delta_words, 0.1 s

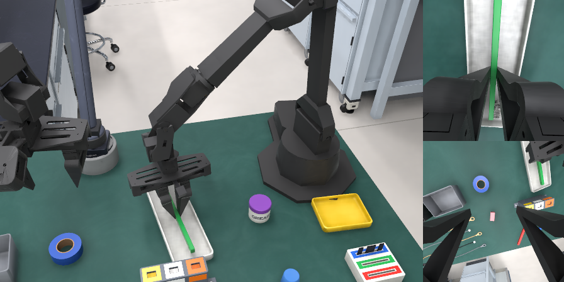R -232 464 450, 6 100 3, 100 -7 1, 66. L -67 654 559, 7 99 -12, -93 2 -37, 7. Camera 679, 0 65 76, 100 0 0

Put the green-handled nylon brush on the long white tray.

R tipaway 0 L left 1 down 7 away 1 tipaway 0 close 5
